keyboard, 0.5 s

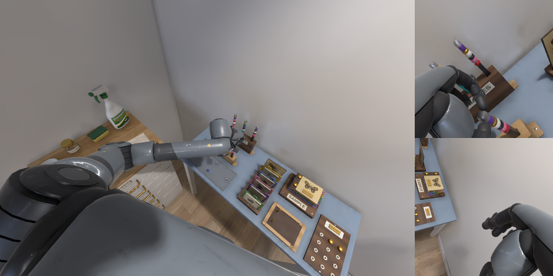R 708 196 -139, 1 96 -28, 13 28 95, 96, tips 17 -13 122, 29 106 123, 6 107 125, -18 107 121. L 133 602 408, -1 100 1, -74 0 -67, 8, tips 17 -29 107, 25 -62 109, 6 -44 64, -13 -42 57. Base. Head 22 53. Camera 1558, 0 80 60, 100 0 0

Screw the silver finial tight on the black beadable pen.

L> d1 r1 q12 z3 thumb 0 -1 1 middle 0 -1 7 ring 0 0 6
